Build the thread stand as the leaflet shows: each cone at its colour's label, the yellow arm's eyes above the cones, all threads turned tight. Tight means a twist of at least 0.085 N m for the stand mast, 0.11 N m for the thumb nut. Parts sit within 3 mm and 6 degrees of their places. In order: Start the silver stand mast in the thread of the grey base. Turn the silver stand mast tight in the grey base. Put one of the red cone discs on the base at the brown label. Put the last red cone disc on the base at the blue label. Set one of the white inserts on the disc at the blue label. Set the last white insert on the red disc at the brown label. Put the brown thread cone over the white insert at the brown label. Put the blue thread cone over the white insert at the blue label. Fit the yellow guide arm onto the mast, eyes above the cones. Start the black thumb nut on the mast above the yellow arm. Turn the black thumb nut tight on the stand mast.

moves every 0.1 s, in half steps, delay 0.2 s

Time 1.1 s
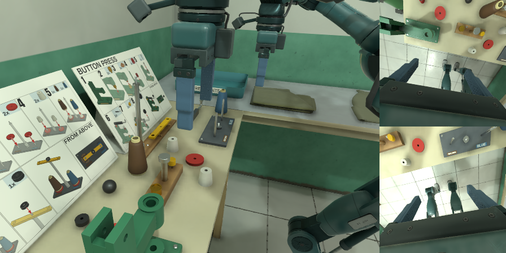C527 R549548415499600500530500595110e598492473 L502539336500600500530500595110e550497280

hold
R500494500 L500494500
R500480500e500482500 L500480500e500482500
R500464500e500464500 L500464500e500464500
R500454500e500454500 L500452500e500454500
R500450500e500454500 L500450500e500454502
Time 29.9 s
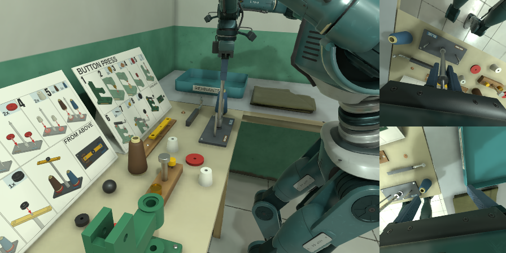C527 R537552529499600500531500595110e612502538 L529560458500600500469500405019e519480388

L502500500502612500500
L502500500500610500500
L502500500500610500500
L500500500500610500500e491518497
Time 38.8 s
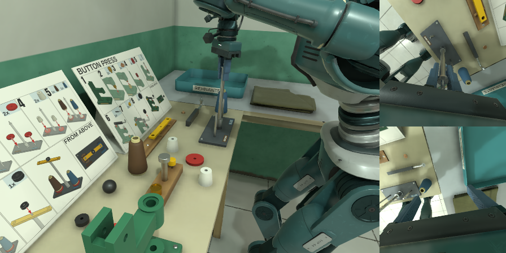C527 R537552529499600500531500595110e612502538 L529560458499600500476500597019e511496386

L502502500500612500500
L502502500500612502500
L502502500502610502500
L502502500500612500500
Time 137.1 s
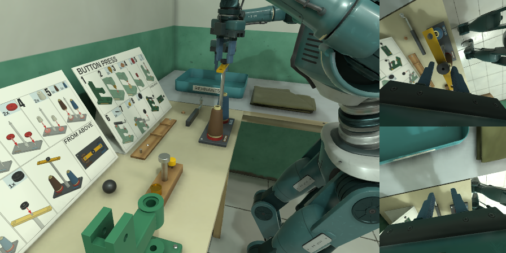C527 R537570530500600500596501471038e612507538 L529545458499600500573500432040e517481385

hold
L500500500
hold
L500500500500500500460
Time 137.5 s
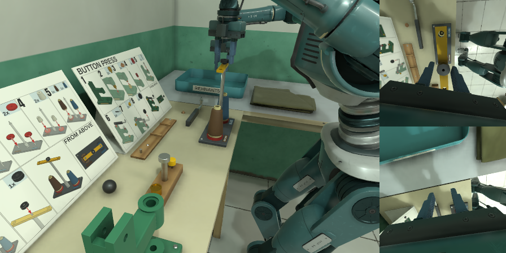C527 R537570530500600500596501471038e612507538 L529546458500600500584500445040e518480385

L500500500
hold
hold
hold
hold
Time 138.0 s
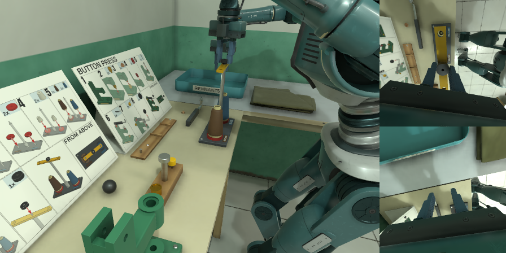C527 R537570530500600500596501471038e612507538 L529546458500600499584500445028e518480385

L498500500500514502500
L498500500500538502500
L498500500500564500500
L498500500500590502500
L498500500502604502500
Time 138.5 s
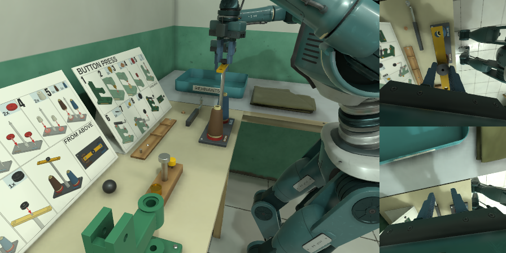C527 R537570530500600500596501471038e612507538 L529546458500600499572500430028e517482385

L498500500502608500500
L498500500502608502500
L498500500502608502500
L498500500502610500500
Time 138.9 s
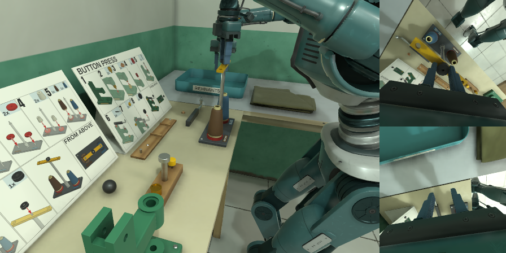C527 R537570530500600500596501471038e612507538 L529546458500600499503499400028e514487385

L498500500502610500500
L500500500502608500500
L500500500502610500500
L498500500502610500500
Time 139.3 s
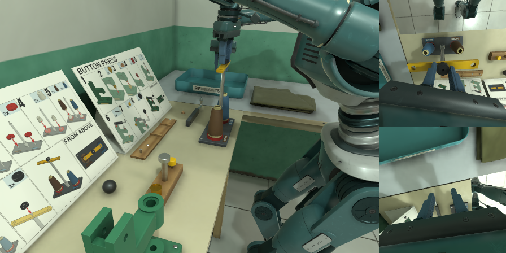C527 R538570530500600500596501471038e612507538 L529546458499600499430499429028e512492385

L498500500502610500500
L498500500502608500500
L498500500502608500500
L498500500502610500500
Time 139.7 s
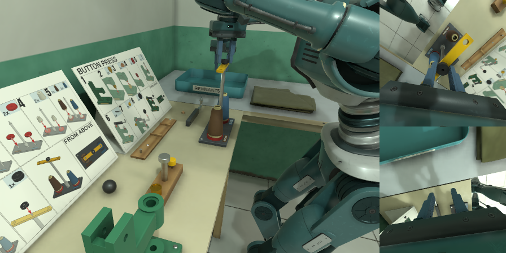C527 R538570530500600500596501471038e612507538 L529546458499600500400499503028e511496385

L498500500500610500500
L498500500500608500500
L498500500502608500500
L498500500500610500500
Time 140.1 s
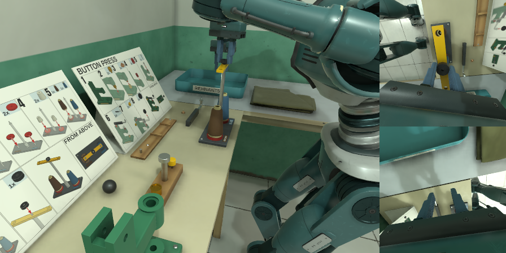C527 R538570530500600500596501471038e612507538 L529546458500600500433500575028e511499385

L498500500500610500500
L498500500502608500500
L498500500502608500500
L498500500500610500500
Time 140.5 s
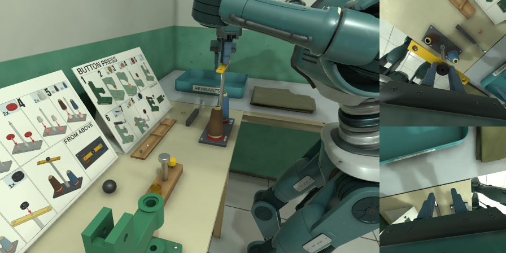C527 R538570530500600500596501471038e612507538 L529546458500600500508500600028e510502386

L498500500500610500500
L498500500502610500500
L498500500502608500500
L498500500502598500500
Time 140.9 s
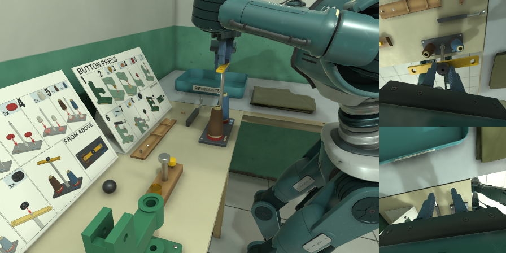C527 R537570530500600500596501471038e612507538 L529546458500600499578500562028e510504386

L498500500502578500500
L498500500502552500500
L498500500500524500500
hold
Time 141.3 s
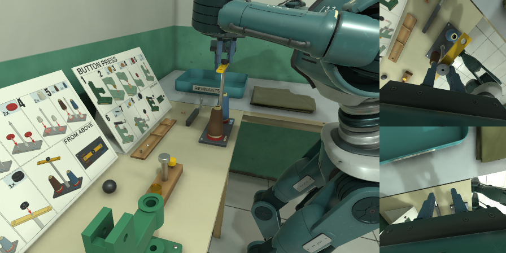C527 R538570530500600500596501471038e612507538 L529546458500600499600500501028e510505387

hold
L498500500500498500512
hold
hold
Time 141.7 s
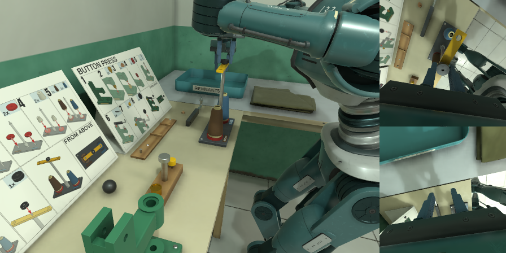C527 R538570530500600500596501471038e612507538 L529546458500600499600500495028e510505387

hold
L502500500500498500500
L502498500500484500500
L500496500500464500500
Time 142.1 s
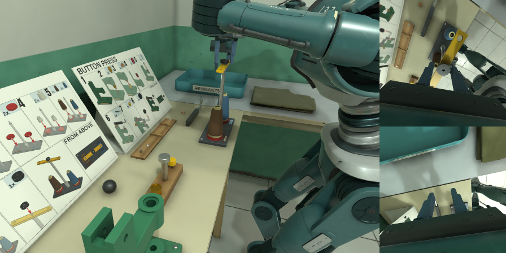C527 R537570530500600500596501471038e612507538 L529546458500600499600500496040e510505387

L500496500500434500500
L500498500500410500500
L500500500500400500500
L500500500500396500500
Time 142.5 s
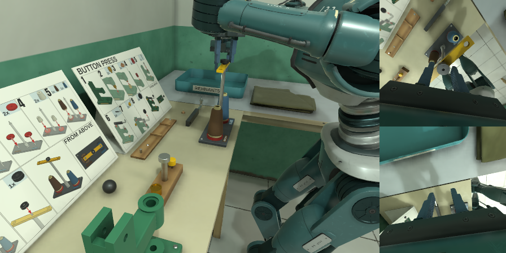C527 R537570530500600500596501471038e612507538 L529545458500600500591501541040e510504387

L500500500500396500500
L500500500500396500500
L500500500500396498500
L500500500500394498500
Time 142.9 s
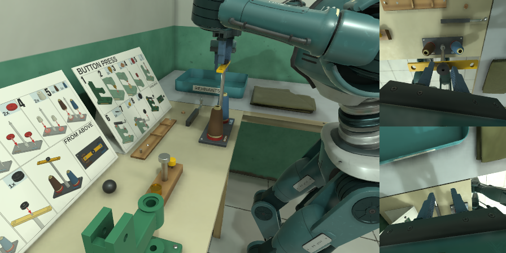C527 R537570530500600500596501471038e612507538 L529545458499600500537500593040e510502386

L500500500500396500500
L500500500500396500500
L500500502500396500500e504478497
L500500500498396500500
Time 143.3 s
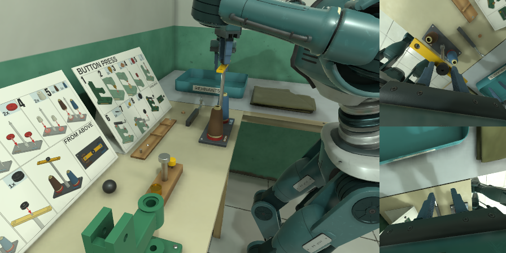C527 R537570530500600500596501471038e612507538 L529545458500600500461500592040e510500385

L500500500498396500500
L502500500500396500500
L500500500500396500500
L500500500500394500500
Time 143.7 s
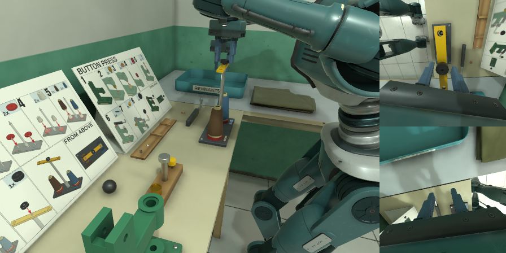C527 R537570530500600500596500471038e612507538 L529545458499600500407500538040e511496385

L500500500500394500500
L500500500500396500500
L500498500500396500500
L500500500500396500500
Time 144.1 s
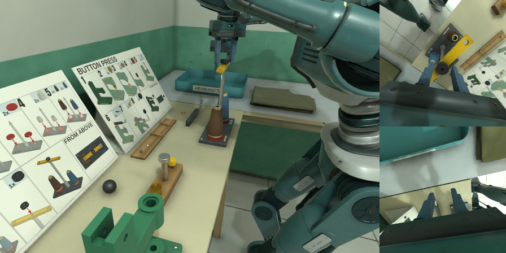C527 R537570530500600500596500471038e612507538 L529545458499600500408499461040e512492385

L500500500500396500500
L500500500500396500500
L500500500500396500500
L500500500500394498500
